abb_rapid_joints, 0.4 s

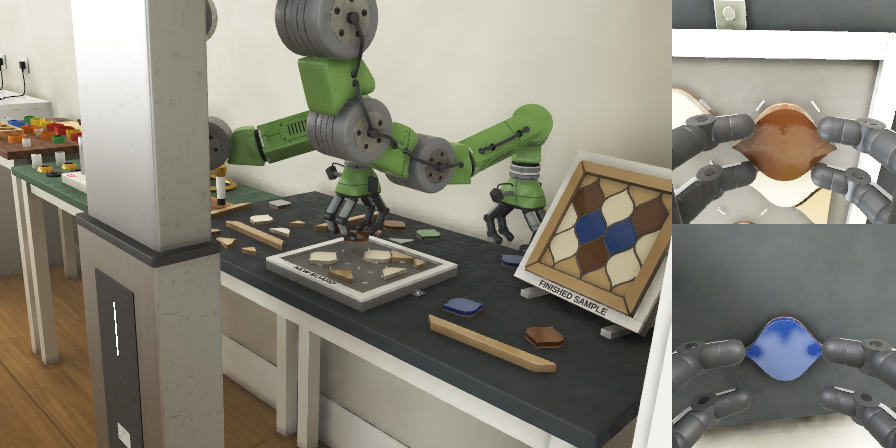R joints 5 17 37 50 133 130 44, 594 -241 38, 1 0 -100, 11 99 0, 47, tips 18 -32 131, 18 32 131, -18 31 131, -18 -31 131. L joints -39 -37 79 67 127 138 -14, 345 -13 52, 0 0 -100, 100 0 0, 38, tips 18 28 131, 18 -26 131, -18 -26 131, -18 27 131. Torso joints 745. Base. Camera -559 -920 463, 65 70 -29, 74 -68 3
T_ROB_R: MoveAbsJ [4.8,17.2,37.1,49.8,133.0,130.2,44.1], vmax, fine, tool0;
T_ROB_R: g_MoveTo 47.1;
T_ROB_R: Set_thumb [18.5,-31.5,130.8];
T_ROB_R: Set_index [18.4,31.6,130.7];
T_ROB_R: Set_middle [-18.4,31.5,130.7];
T_ROB_R: Set_ring [-18.4,-31.2,131.1];
T_ROB_L: MoveAbsJ [-38.7,-37.4,78.6,66.7,127.4,138.1,-13.7], vmax, fine, tool0;
T_ROB_L: g_MoveTo 38.4;
T_ROB_L: Set_thumb [18.0,28.1,130.9];
T_ROB_L: Set_index [18.4,-26.3,130.6];
T_ROB_L: Set_middle [-18.4,-26.5,131.0];
T_ROB_L: Set_ring [-18.4,27.1,130.7];
Set_torso [744.6];
Set_base [0.0,0.0,0.0];

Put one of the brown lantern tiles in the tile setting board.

T_ROB_R: MoveAbsJ [4.8,17.1,37.1,49.8,133.0,130.3,44.1], vmax, fine, tool0;
T_ROB_R: g_MoveTo 47.4;
T_ROB_R: Set_thumb [18.5,-31.8,131.0];
T_ROB_R: Set_index [18.4,31.7,130.6];
T_ROB_R: Set_middle [-18.4,31.6,130.7];
T_ROB_R: Set_ring [-18.4,-31.2,131.0];
T_ROB_L: MoveAbsJ [-38.5,-37.8,78.5,67.1,127.5,137.9,-13.7], vmax, fine, tool0;
T_ROB_L: g_MoveTo 23.4;
T_ROB_L: Set_thumb [18.0,24.1,129.0];
T_ROB_L: Set_index [18.4,-19.3,127.7];
T_ROB_L: Set_middle [-18.4,-19.0,128.0];
T_ROB_L: Set_ring [-18.4,19.5,127.7];
Set_base [0.1,0.0,0.0];
